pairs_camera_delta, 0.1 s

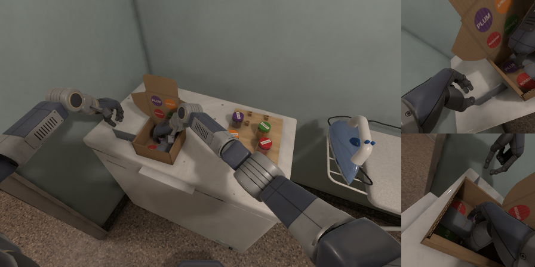R -149 44 796, -1 65 76, -93 -29 23, 34, tips 15 13 125, 16 80 124, 6 45 63, -10 44 56, -21 42 51. L -340 -49 749, -7 61 79, -33 73 -59, 15, tips 15 -32 125, 23 -62 126, 6 -62 126, -10 -40 66, -21 -39 59. Base. Head 0 49. Camera 659, 0 -65 -76

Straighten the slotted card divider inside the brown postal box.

R: position x=+1 y=-5 z=-6 grip=+8 thumb thumb_x=+0 thumb_y=-5 thumb_z=-7 index index_x=-1 index_y=+4 index_z=-8 middle middle_x=+0 middle_y=-1 middle_z=+12 ring ring_x=+0 ring_y=-3 ring_z=+10 little little_x=+0 little_y=-3 little_z=+9 | L: position x=+0 y=+0 z=+0 thumb thumb_x=+0 thumb_y=+0 thumb_z=+0 index index_x=+0 index_y=-1 index_z=+0 middle middle_x=+0 middle_y=+0 middle_z=+0 ring ring_x=+0 ring_y=+0 ring_z=+0 little little_x=+0 little_y=+0 little_z=+0 | base forward=+0 left=+0 turn_left=+0.0 | head pan=+0.1 tilt=-0.1
